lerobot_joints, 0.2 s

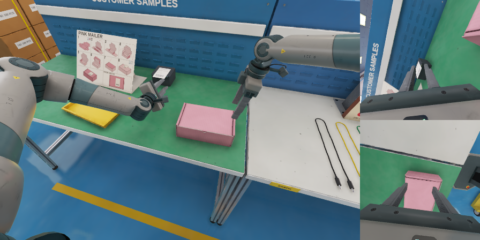R joints 103 20 -114 76 -67 67 -40, 709 -74 145, 0 17 -98, -100 0 0, 85. L joints 88 43 -123 100 -17 -58 61, 825 280 129, 98 -3 -20, -19 -46 -87, 30. Torso joints 688. Base. Head 14 45. Camera 136 21 615, 68 17 -71, 24 -97 0
{"right_j1.pos": 102.8, "right_j2.pos": 19.9, "right_j3.pos": -113.5, "right_j4.pos": 76.4, "right_j5.pos": -66.9, "right_j6.pos": 66.9, "right_j7.pos": -40.2, "right_grip.pos": 66, "left_j1.pos": 88.1, "left_j2.pos": 42.9, "left_j3.pos": -123.5, "left_j4.pos": 100.0, "left_j5.pos": -17.2, "left_j6.pos": -57.6, "left_j7.pos": 60.8, "left_grip.pos": 23, "t1.pos": 688.1, "forward.pos": 0.0, "left.pos": 0.0, "turn_left.pos": 0.0, "pan.pos": 14.1, "tilt.pos": 45.1}

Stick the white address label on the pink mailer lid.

{"right_j1.pos": 103.2, "right_j2.pos": 19.8, "right_j3.pos": -114.4, "right_j4.pos": 76.5, "right_j5.pos": -66.2, "right_j6.pos": 66.3, "right_j7.pos": -40.4, "right_grip.pos": 66, "left_j1.pos": 87.7, "left_j2.pos": 37.6, "left_j3.pos": -123.6, "left_j4.pos": 88.0, "left_j5.pos": -17.2, "left_j6.pos": -50.7, "left_j7.pos": 53.3, "left_grip.pos": 23, "t1.pos": 688.4, "forward.pos": 0.0, "left.pos": 0.0, "turn_left.pos": 0.0, "pan.pos": 14.0, "tilt.pos": 45.1}
